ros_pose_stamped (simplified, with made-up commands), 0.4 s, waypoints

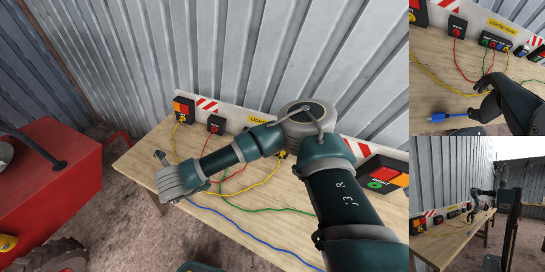R 374 118 94, 5 20 -98, 77 -63 -9, 44, tips 15 17 124, 24 76 125, 6 76 125, -10 40 66, -22 39 59. Base. Camera 132 18 621, 68 16 -71, 22 -97 0
pose: {position: {x: 0.3741, y: 0.1177, z: 0.0944}, orientation: {x: -0.900, y: -0.423, z: -0.067, w: 0.082}}
gripper: {position: 0.0439}
thumb: {thumb_x: 0.0153, thumb_y: 0.0172, thumb_z: 0.1240}
index: {index_x: 0.0236, index_y: 0.0762, index_z: 0.1254}
middle: {middle_x: 0.0062, middle_y: 0.0762, middle_z: 0.1250}
ring: {ring_x: -0.0098, ring_y: 0.0403, ring_z: 0.0657}
little: {little_x: -0.0216, little_y: 0.0390, little_z: 0.0591}
base: {forward: 0.0000, left: 0.0000, turn_left: 0.000}

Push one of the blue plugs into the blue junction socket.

pose: {position: {x: 0.3360, y: 0.1754, z: 0.0712}, orientation: {x: -0.835, y: -0.537, z: 0.006, w: 0.120}}
gripper: {position: 0.0438}
thumb: {thumb_x: 0.0154, thumb_y: 0.0170, thumb_z: 0.1239}
index: {index_x: 0.0236, index_y: 0.0760, index_z: 0.1254}
ring: {ring_x: -0.0098, ring_y: 0.0403, ring_z: 0.0658}
little: {little_x: -0.0214, little_y: 0.0391, little_z: 0.0587}
